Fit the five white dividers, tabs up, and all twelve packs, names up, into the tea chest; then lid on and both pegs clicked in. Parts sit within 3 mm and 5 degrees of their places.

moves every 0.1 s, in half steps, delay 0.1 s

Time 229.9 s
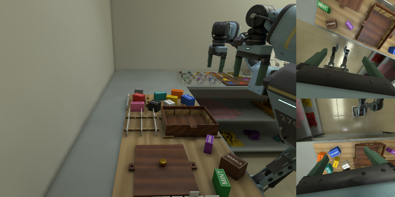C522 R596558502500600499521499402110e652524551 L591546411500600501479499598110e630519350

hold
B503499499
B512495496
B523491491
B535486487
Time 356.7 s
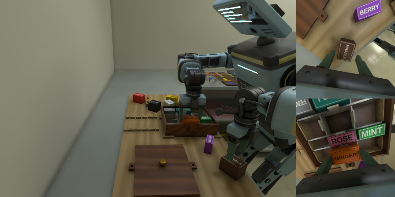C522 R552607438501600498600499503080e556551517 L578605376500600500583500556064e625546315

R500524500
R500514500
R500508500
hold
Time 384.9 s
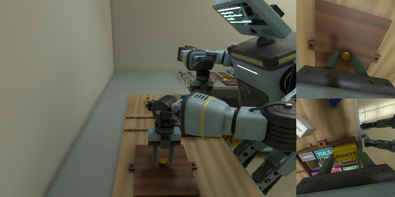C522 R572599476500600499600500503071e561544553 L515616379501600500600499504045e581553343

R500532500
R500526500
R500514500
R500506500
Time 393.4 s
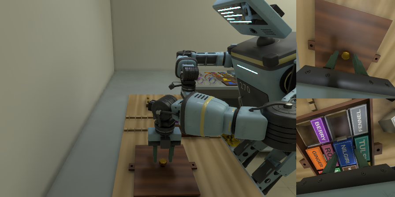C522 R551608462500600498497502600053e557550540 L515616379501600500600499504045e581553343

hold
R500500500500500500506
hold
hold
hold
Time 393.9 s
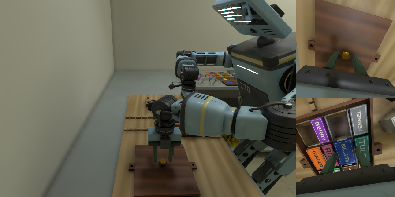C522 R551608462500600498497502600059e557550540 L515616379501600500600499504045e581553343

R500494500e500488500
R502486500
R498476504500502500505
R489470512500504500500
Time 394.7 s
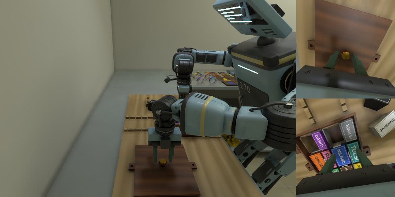C522 R544602469500600498508502600064e559546545 L515616379501600500600499504045e581553343

R414506586500536500500
R412506588500536500500e516498543
R414504586500534500500e514496535
R418504582500534500500e511500525
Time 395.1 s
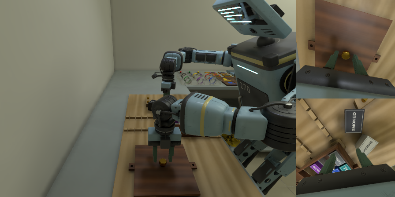C522 R525603488501600497533502594064e562547555 L515616379501600500600499504045e581553343

R433504571500528500500
R452506550502520500500
R471504529502512500500
R487502511500506500500
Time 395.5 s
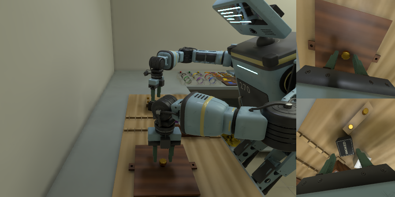C522 R512604501501600498550502586064e564547559 L515616379501600500600499504045e581553343

hold
R500500500
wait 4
R500502498
R500508498
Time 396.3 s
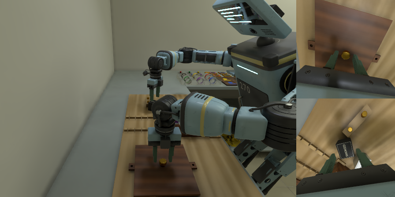C522 R511604502501600497552502586064e564547559 L515616379501600500600499504045e581553343

R500518500
R500526500
R500528500
R500528500502498500497
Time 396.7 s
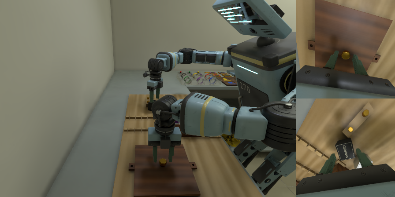C522 R511608502501600497552502586064e564549559 L515616379501600500600499504045e581553343

R500520500
R500512500500500500497
hold
R500502502500500500497
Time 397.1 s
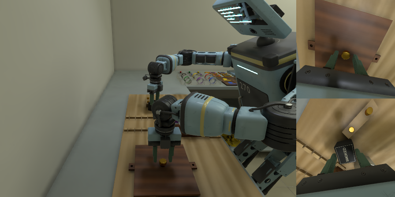C522 R511612501501600498551501586058e564551558 L515616379501600500600499504045e581553343

hold
R500500500500500500497
hold
R500498500500500500497
R500488500
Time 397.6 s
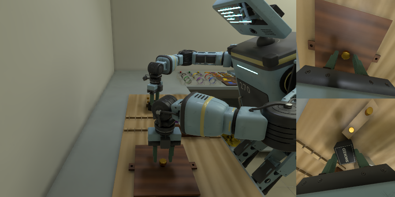C522 R511612502501600498551501586053e564551558 L515616379501600500600499504045e581553343

R500472498
R502450494500498500500e500470500
R507432484500494500500
R520422461500484500500
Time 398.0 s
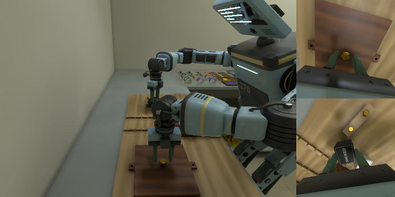C522 R511605501501600498550501587053e564548559 L515616379501600500600499504045e581553343

R533428433500474500500
R544450410500466500500
R551476394500458500500e479484443
R553494388500456500500e479488435
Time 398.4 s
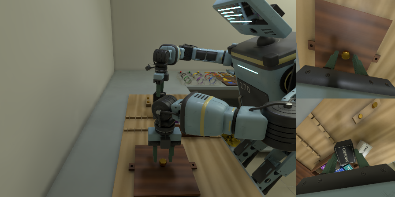C522 R519592485501600498531502595053e561542553 L515616379501600500600499504045e581553343

R553500392500458500500
R544504410500464498500
R533506431498472498500
R520506459498484500500
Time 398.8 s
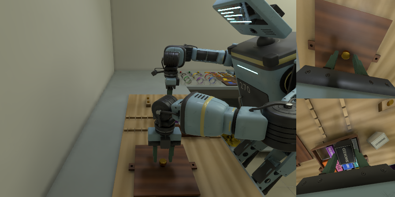C522 R529592466501600499505501600053e557541538 L515616379501600500600499504045e581553343

R509504482500492500500
R502502496500498500500
hold
hold
hold
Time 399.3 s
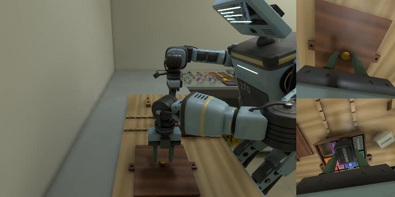C522 R532593461502600498497502600053e556542534 L515616379501600500600499504045e581553343

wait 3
R500502500
R500506500
R500514500
R500522500
R500532500500498502500
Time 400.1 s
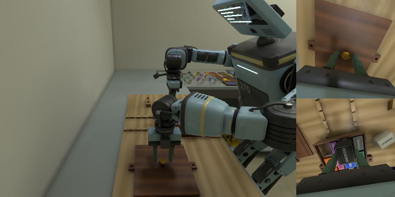C522 R532594461502600498497502600053e556542534 L515616379501600500600499504045e581553343

R500538500
R500540500
R500538500e500514500
R500534500e500510500
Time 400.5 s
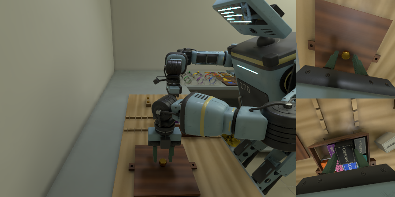C522 R531602461501600498496502600053e556546535 L515616379501600500600499504045e581553343

R500526500
R500516500
R500508500
hold
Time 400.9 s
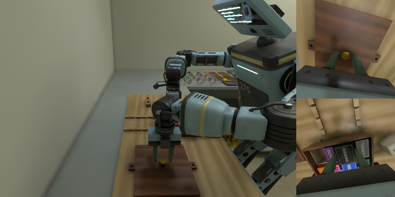C522 R531607461501600498496502600053e556549535 L515616379501600500600499504045e581553343

hold
hold
R500500500500500500506
hold
hold
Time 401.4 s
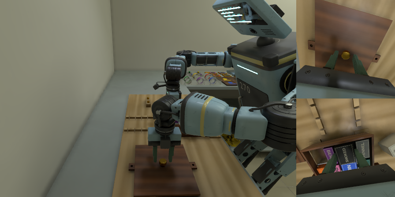C522 R531608461501600498496502600055e556549535 L515616379501600500600499504045e581553343

hold
R500494500
R500486500
R500478504500504500497
